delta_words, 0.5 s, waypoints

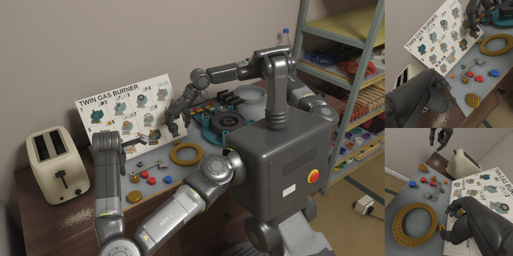R -90 712 999, 0 100 0, -95 0 -33, 41, tips 15 19 125, 24 75 125, 7 75 125, -10 40 66, -21 40 59. L -274 679 719, 0 100 1, 29 0 -96, 10, tips 15 -29 124, 15 -65 125, 7 -43 74, -10 -40 66, -21 -39 59. Base. Camera 847, -3 59 81, 100 5 0

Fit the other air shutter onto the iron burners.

R left 62 down 14 near 104 cw 6 close 1t500500500i500500500m500500500l499500500 L right 0 tipaway 0 close 1t500500500i500500500m500500500r500499499l500500500 B500500500
